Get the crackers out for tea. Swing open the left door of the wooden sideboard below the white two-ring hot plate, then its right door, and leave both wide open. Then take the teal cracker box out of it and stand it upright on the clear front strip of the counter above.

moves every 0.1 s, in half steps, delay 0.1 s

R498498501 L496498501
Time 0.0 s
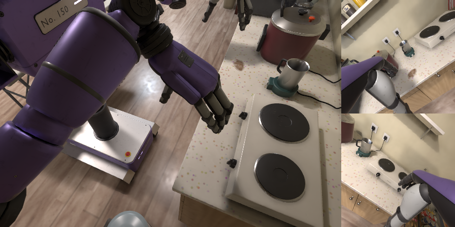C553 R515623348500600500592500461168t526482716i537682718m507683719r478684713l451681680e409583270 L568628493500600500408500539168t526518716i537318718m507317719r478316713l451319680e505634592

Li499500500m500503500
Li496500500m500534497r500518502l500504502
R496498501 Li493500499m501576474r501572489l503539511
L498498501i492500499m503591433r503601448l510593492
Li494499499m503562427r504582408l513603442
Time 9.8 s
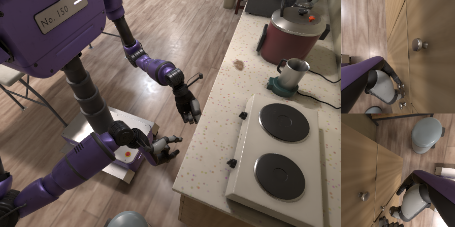C553 R504725363583535545483591461034t526540718i527624720m511576630r483570616l463569605e353672279 L543738401536541416479416450006t526443717i528397719m511424624r483430610l463431599e434710535

L443498543499522498500m500500495r500499495l501499496e503496576
L433498555497528499500m500500495r499499495l500499496e498490592
L430498565497532499500m500500495r499499495l500499496e497484606
L431498571497532499500m500499495r499499496l500499496e502476614
L435498576497532499500m500499496r500498497l500499497e507468615
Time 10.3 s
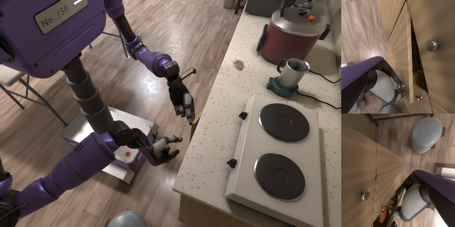C553 R504725363583534545483591461034t526540718i527624720m511576630r483570616l463569605e353672279 L526738413517540410468416456006t526443717i528397719m511424615r483429602l462429592e431708557

L438498581497532499500m500498497r500498498l500498498e511460615
L444498583497532499500e516450616
L450498587497534499500r499497498
L455498590497534499500
L460498592497532499500
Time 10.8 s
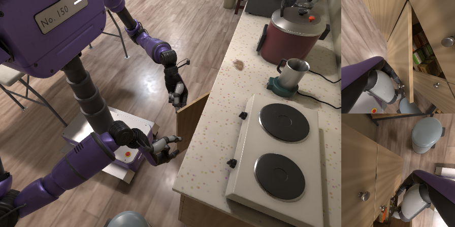C553 R504725363583534545483591461034t526540718i527624720m511576630r483570616l463569605e353672279 L509738434490539409457416469008t526443717i528397719m512422610r483426598l462426589e432696590

L463498595497530499500
L470498597497532499500
L477498598497532499500t502480494i502518494m500499499
L482498599497530499500t502479493i502520493
L487498601499530498500t503478493i503521493
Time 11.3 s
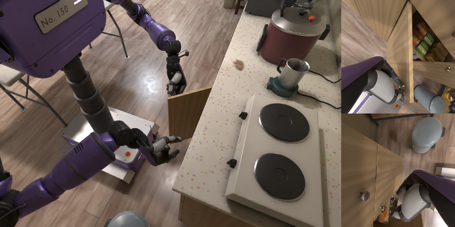C553 R504725363583534545483591461034t526540718i527624720m511576630r483570616l463569605e353672279 L498738459463538416449416484008t527443717i528397719m512421610r482425598l461426589e437674618

L495498600500530500500
L501498598498530501500
L507498598498530501500
L511498598500530500500
L518498598498528501500
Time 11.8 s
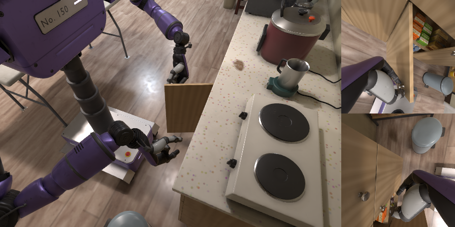C553 R504725363583534545483591461034t526540718i527624720m511576630r483570616l463569605e353672279 L496738487439538430446416501008t527443717i528397719m512421609r482425598l461426589e443654632

L523498596498528501500
L531498593498530501500
L533498588500530500500
L533498577500526500500
L532498567500520500500
